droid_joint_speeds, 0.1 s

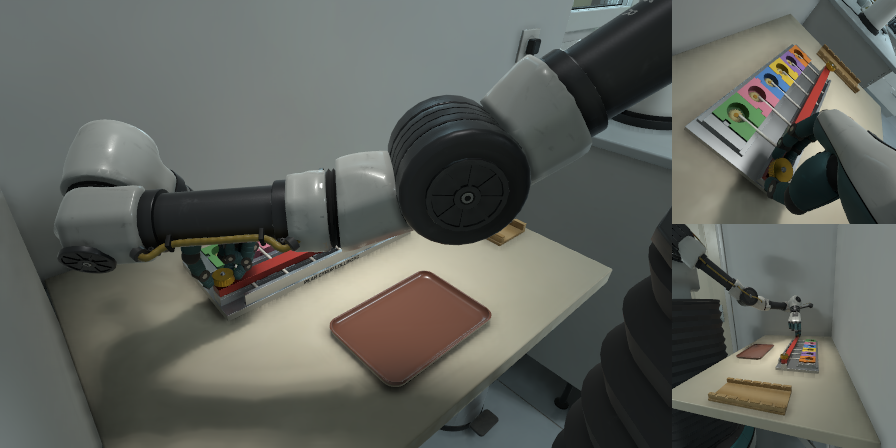R joints 45 2 40 -27 -109 130, 505 -345 55, 0 -1 -100, -71 -71 0, 22, tips 18 27 124, 24 62 125, 6 65 126, -10 43 56, -22 42 51. Torso joints 426. Base. Camera 373 119 425, -4 -85 -53, -100 3 2

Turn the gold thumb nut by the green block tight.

[-0.43, -0.06, 0.74, -0.36, 0.18, -0.91, 0.73, -0.001, -0.030, 0.001, 0.001, 0.027, 0.001, -0.001, 0.027, 0.002, 0.000, 0.000, 0.000, 0.000, 0.000, 0.000, 0.000, 0.000, 0.000, 0.00]
